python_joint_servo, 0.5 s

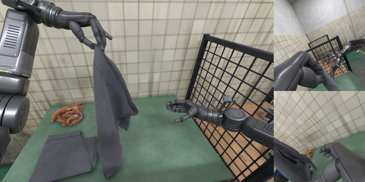R joints 24 77 -37 109 155 -25 -4, 441 -232 1121, 0 97 -24, 100 0 0, 85, tips 15 -3 124, 21 97 125, 3 96 125, -12 97 121, -27 95 107. L joints 90 12 -24 55 106 -100 -27, 488 42 1402, -23 -50 -84, -7 87 -49, 0, tips 14 -37 124, 22 -49 125, 4 -48 126, -12 -47 122, -28 -88 110. Torso joints 393. Base. Head -9 34. Camera 80 -15 1503, 82 -12 -57, -15 -99 0
right.servo_j([0.413, 1.344, -0.646, 1.901, 2.707, -0.441, -0.062])
right.gripper.move(0.085)
right.move_thumb(0.015, -0.003, 0.124)
right.move_index(0.021, 0.097, 0.125)
right.move_middle(0.003, 0.096, 0.125)
right.move_ring(-0.012, 0.097, 0.121)
right.move_little(-0.027, 0.095, 0.107)
left.servo_j([1.577, 0.210, -0.414, 0.958, 1.853, -1.750, -0.471])
left.gripper.move(0.000)
left.move_thumb(0.014, -0.037, 0.124)
left.move_index(0.022, -0.049, 0.125)
left.move_middle(0.004, -0.048, 0.126)
left.move_ring(-0.012, -0.047, 0.122)
left.move_little(-0.028, -0.088, 0.110)
torso.move(0.393)
base.move(0.000, 0.000, 0.000)
head.move(-0.149, 0.600)

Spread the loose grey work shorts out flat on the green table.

right.servo_j([0.494, 1.366, -0.809, 2.125, 2.519, -0.019, 0.095])
right.gripper.move(0.068)
right.move_thumb(0.015, 0.006, 0.124)
right.move_index(0.021, 0.089, 0.125)
right.move_middle(0.004, 0.088, 0.125)
right.move_ring(-0.012, 0.089, 0.121)
right.move_little(-0.027, 0.090, 0.109)
left.servo_j([1.578, 0.210, -0.415, 0.955, 1.853, -1.751, -0.471])
left.move_thumb(0.020, -0.075, 0.103)
left.move_index(0.018, -0.026, 0.113)
left.move_middle(0.006, -0.036, 0.119)
left.move_little(-0.028, -0.089, 0.110)
